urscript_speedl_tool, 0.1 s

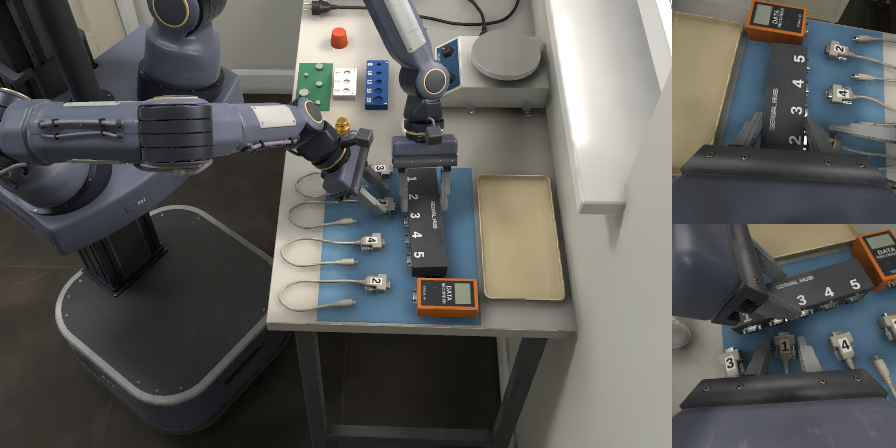R 41 1163 908, 63 77 -13, -20 0 -98, 38. L 118 1152 885, 1 82 -57, -100 0 -2, 60. Base. Camera 1189, -3 81 59, 100 3 0

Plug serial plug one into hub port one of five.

speedl(in_tool([-0.015, -0.003, 0.018, 0.00, 0.00, 0.00]), a=5) # right
rq_move(168) # right
speedl(in_tool([0.000, 0.000, 0.000, 0.00, 0.00, 0.00]), a=5) # left
rq_move(140) # left
set_base([0.000, 0.000, 0.00])
